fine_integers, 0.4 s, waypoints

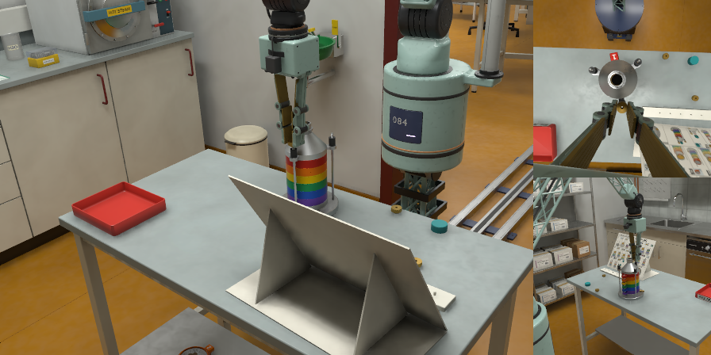R 803 57 239, 0 0 -100, 10 99 0, 24. Base. Camera 1793 890 756, -66 -62 -44, -66 75 -6
80253,5719,23913,-1645,-31361,52,2399,0,0,0

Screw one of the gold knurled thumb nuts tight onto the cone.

80260,5718,23457,-2810,-31308,46,1603,8,-1,0
